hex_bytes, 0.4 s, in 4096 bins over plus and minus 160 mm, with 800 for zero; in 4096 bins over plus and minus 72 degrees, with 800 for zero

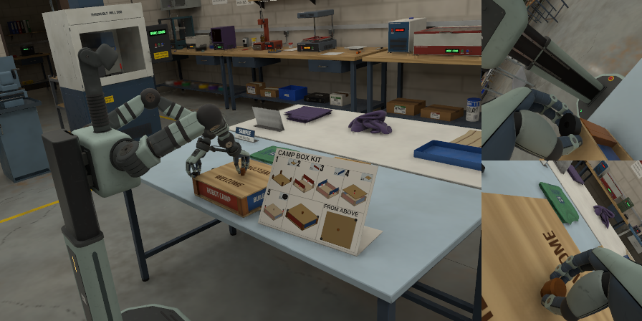R -65 695 1788, 0 100 3, 60 -2 80, 20, tips 13 22 104, 21 52 105, 6 55 105, -8 36 47. L -279 706 1816, -1 100 -1, 77 1 64, 19, tips 13 -21 104, 22 -54 105, 5 -50 104, -8 -37 46. Base. Camera 1613, -3 34 94, 99 10 0

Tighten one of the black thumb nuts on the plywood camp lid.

800800800800800800F0C8008008008008008008008008008008008007FC7F880080280A829F448008008007F48087F6800800800800800800800800800
